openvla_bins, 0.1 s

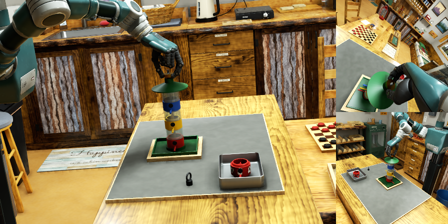R 0 -119 1643, 10 95 30, 97 -2 -25, 22, tips 13 29 124, 24 66 125, 6 65 124, -10 40 62, -21 39 56. Base. Camera 644, -10 -95 -30

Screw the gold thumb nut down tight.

129 128 127 132 169 140 19 128 128 128 128 128 128 128 128 128 128 128 127 128 128 128 128 128 128
